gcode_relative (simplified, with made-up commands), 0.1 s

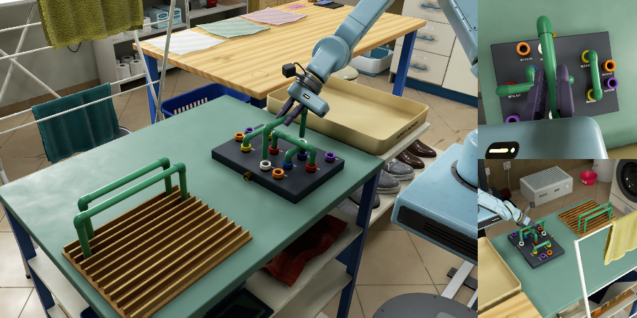R 486 236 150, 18 70 -69, 97 1 26, 13. Camera -71 953 612, 59 -60 -54, -71 -70 0

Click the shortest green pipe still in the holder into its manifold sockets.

G91 G1 X-0.4 Y-0.3 Z-3.2 A0.2 B0.2 C0.0 S0.2
